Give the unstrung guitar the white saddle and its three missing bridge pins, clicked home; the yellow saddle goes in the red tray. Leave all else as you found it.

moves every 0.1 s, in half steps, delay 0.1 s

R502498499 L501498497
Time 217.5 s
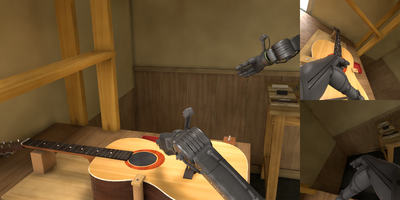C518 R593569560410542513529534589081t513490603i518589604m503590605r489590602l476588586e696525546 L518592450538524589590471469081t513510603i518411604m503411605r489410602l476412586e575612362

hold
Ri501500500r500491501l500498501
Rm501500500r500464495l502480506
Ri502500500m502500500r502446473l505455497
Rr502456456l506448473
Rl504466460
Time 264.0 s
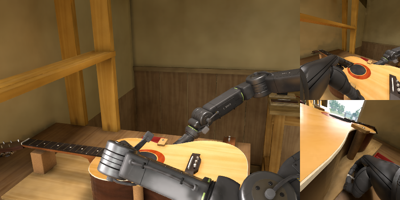C518 R525648500502594465400500493000t515529590i516545591m505536560r492534554l482533548e613582546 L491599426549568554562516423081t513510603i518411604m503410605r489410602l476412586e551585360

R502492499
R502482499
R504476499
R504474501
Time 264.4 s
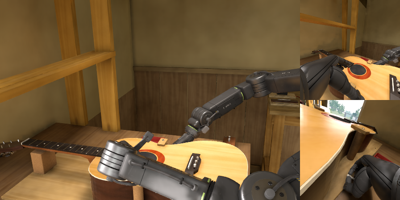C518 R525647500502594465400500493000t515529590i516545591m505537558r492534552l482533547e613582546 L490599427549568554562515423081t513510603i518411604m503410605r489410602l476412586e551585360

R504478501
R503486501
hold
hold
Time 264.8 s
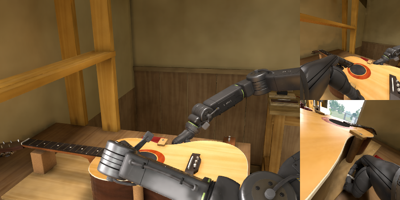C518 R525643500502594465400500493000t515529590i516545591m505537558r492534552l482533547e613580547 L491599426549568554562516423081t513510603i518411604m503410605r489410602l476412586e552585360

R502498499
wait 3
R504482499
R504462499
R503430501
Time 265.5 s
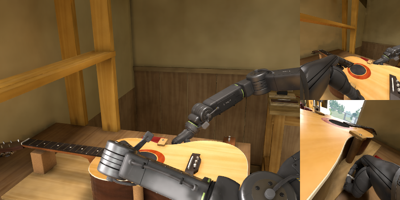C518 R525642500502594465400500493000t515529590i516545591m505537558r492534552l482533547e613580547 L491599426549568554562515423081t513510603i518411604m503410605r489410602l476412586e552585360

R504408499500502500500
R504406499502512499500
R506420498504522499500
R507438496506534498500
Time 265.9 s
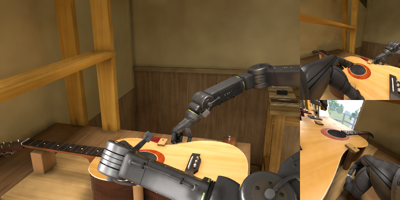C518 R525629500501594465400500495000t515529590i516545591m505537558r492534552l482533547e614573550 L491599426549568554562516423081t513510603i518411604m503410605r489410602l476412586e552585360

R509452495508540499500
R508458493510544499500e491470497
R510460491510546499500
R513462487510546499500
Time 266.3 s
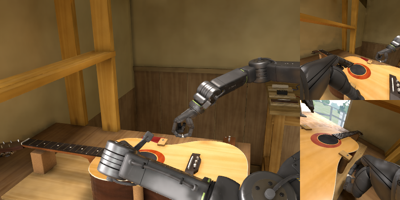C518 R526619500495595470402500518000t515529590i516545591m505537558r492534552l482533547e614568551 L491599426549568554562515423081t513510603i518411604m503410605r489410602l476412586e551585360

R516464484510546497500
R520468483509546495500e470472478
R523470480509546495500e462456468
R524474477509546495500e459442463
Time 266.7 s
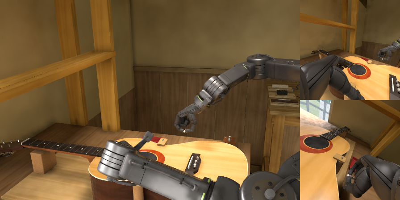C518 R528613497489597478411500545000t515529590i516545591m505537558r492534552l482533547e611563548 L491599426549568554562515423081t513510603i518411604m503410605r489410602l476412586e551585360

R526476475508544493500e456430453
R527480472508546491500e456424447
R529484472508546491500e455412432
R531488471508546491500e457400419
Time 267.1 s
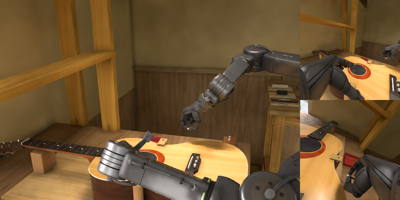C518 R532609493487598485426500567000t515529590i516545591m505537558r492534552l482533547e604552542 L491599426549568554562516423081t513510603i518411604m503410605r489410602l476412586e551585360

R531490471507546489500e462400409
R531492473507546489500e469406403
R529494474507546489500e474420399
R529496474505546490500e478434400
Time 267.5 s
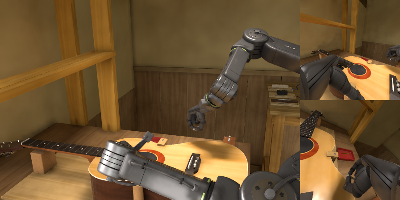C518 R537607488488599493448500585000t515529590i516545591m505537558r492534552l482533547e597535527 L491599426549568554562516423081t513510603i518411604m503410605r489410602l476412586e552585360

R529496474503546489500e482450405
R531498473501546489500t499503499r500501499e487462414
R531500473499546492500e490472423
R531502473496546495500e491480432
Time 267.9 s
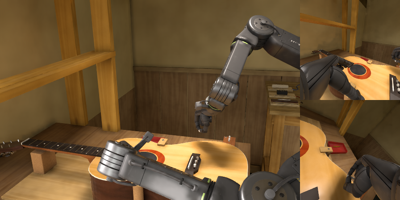C518 R541607484493600498473500596000t515529590i516545591m505537558r492534551l482533547e594525511 L491599426549568554562516423081t513510603i518411604m503410605r489410602l476412586e551585360

R531502473494546496500e494486441
R531504473495546497500e494492449
R530506476496546501500e495496458
R529508478495546504500e493500466
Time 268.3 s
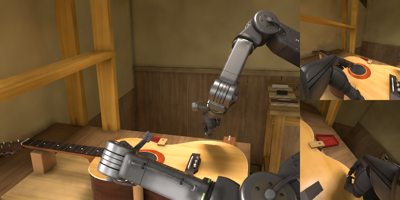C518 R547607479495600497501503600000t514529590i516545591m505537558r492535551l482533547e594521500 L491599426549568554562516423081t513510603i518411604m503410605r489410602l476412586e551585360

R527510479496546506500e493504473
R526512481496546508500e493508479
R524512482497546509500e492510482
R520514485497546509500
